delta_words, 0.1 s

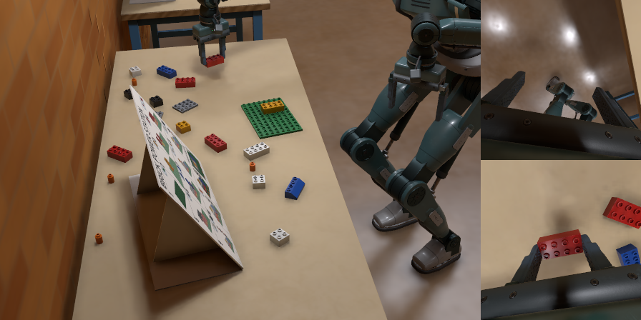R -131 921 1896, 0 100 0, -83 0 -55, 62. L 391 808 1336, 0 100 0, -82 1 57, 110. Base. Camera 977, -3 58 82, 100 4 0

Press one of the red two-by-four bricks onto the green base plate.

R right 19 up 17 near 26 cw 2 close 8 L right 0
